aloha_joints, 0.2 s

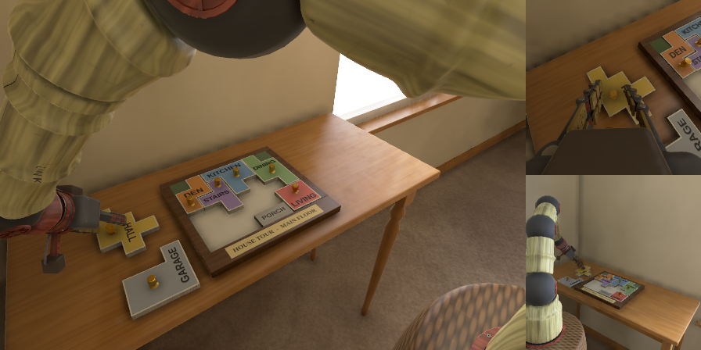R joints -23 34 34 66 125 -47 -69, 775 141 50, 43 -47 -77, -74 -67 0, 45. Torso joints 140. Camera 216 297 526, 50 -62 -61, -79 -62 -2
[-0.408, 0.592, 0.590, 1.148, 2.174, -0.818, -1.206, 0.34, 0.140]

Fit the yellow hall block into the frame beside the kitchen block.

[-0.406, 0.600, 0.591, 1.143, 2.171, -0.812, -1.201, 0.04, 0.140]
